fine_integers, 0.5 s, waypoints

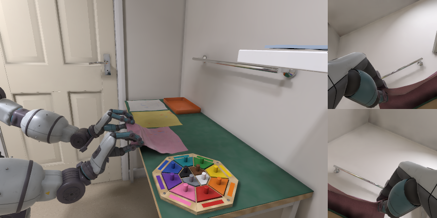R 555 -96 795, 97 21 -12, 12 1 99, 0, tips 18 50 153, 28 64 155, 6 62 154. L 554 100 792, 97 -19 -13, -13 2 -99, 0, tips 21 -50 154, 30 -64 155, 6 -62 154. Base. Camera 466 -705 1128, 28 91 -31, 96 -29 3
55538,-9595,79454,11926,14498,13075,0,1836,4967,15318,2753,6374,15508,634,6207,15446,55436,9994,79187,-12033,14525,-12812,0,2131,-5010,15397,3015,-6428,15544,612,-6198,15376,0,0,0

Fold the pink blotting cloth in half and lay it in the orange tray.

58265,-9635,85697,12907,16097,12129,0,2448,7738,14240,2856,4311,14615,685,5461,15061,58233,9881,85431,-12947,16044,-11842,33,2481,-7999,14153,2894,-4313,14638,664,-5513,15008,-11,0,0
